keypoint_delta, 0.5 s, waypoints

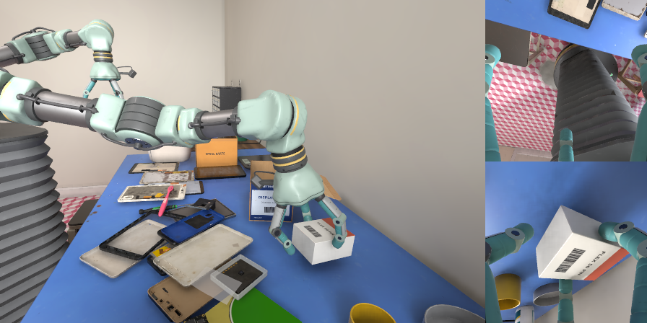R 136 279 428, 33 94 1, 88 -31 36, 80, tips 0 -48 146, 42 23 147, -42 24 147. L -482 93 954, 0 100 0, 86 0 -51, 142, tips 0 82 147, 71 -41 147, -71 -41 147. Camera 340, 1 30 96, 100 -2 0

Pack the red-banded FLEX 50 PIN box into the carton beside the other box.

R470415575508496528489503492t500500500i492500499m506499499 L500500500499500500499500500
